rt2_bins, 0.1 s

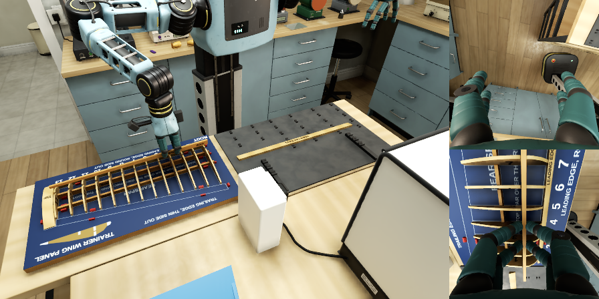R 331 -442 942, 0 0 -100, -98 19 0, 0, tips 18 -8 131, 19 9 131, -19 9 131, -19 -8 131. L 303 505 1111, 0 0 -100, 0 -100 0, 112, tips 19 66 131, 19 -66 131, -19 -66 131, -19 66 131. Base. Camera 946 -637 1482, -64 40 -66, 55 83 -3

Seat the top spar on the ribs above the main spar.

0 128 128 128 128 128 128 255 128 128 128 128 128 128 128 128 128 128 128 128 128 128 128 128 128 128 0 128 128 128 128 128 128 128 128 128 128 128 128 128 128 128
